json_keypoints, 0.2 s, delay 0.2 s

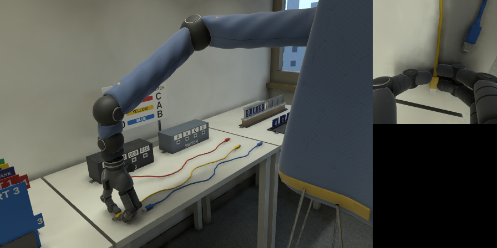R 613 329 2, 0 0 -100, -97 -22 0, 6, tips 0 -16 158, 15 11 159, -15 14 160. Base. Camera -127 712 565, 69 -65 -31, -69 -72 -5
{"arm": {"points": [613.1, 329.0, 122.2, 625.6, 331.8, 2.2, 600.1, 325.9, 2.2], "thumb": [0.0, -16.3, 158.0], "index": [15.2, 10.7, 159.3], "middle": [-15.2, 14.1, 159.6]}, "base": [0.0, 0.0, 0.000]}

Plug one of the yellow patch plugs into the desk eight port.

{"arm": {"points": [628.2, 310.8, 150.1, 638.6, 311.1, 30.1, 618.6, 311.0, 30.1], "thumb": [0.0, 5.0, 143.5], "index": [15.2, -6.3, 148.5], "middle": [-15.2, -4.2, 149.2]}}
